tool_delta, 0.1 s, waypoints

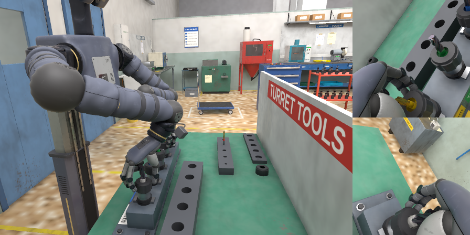R -110 372 582, 0 100 0, -90 0 -44, 47, tips 15 14 125, 24 75 125, 6 76 126, -10 40 66, -21 39 59. L -64 372 878, 0 100 -1, -79 0 61, 46, tips 15 -13 124, 24 -74 125, 6 -74 126, -10 -40 66, -21 -39 60. Base. Camera 494, -1 29 96, 100 4 0

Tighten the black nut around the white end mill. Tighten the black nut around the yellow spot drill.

R499499499500500513482t501519496i499493499m500492497r500500497l500500498 L499501500500500513483t501484498i499505499m500505497r500500498l501499498 B500500500
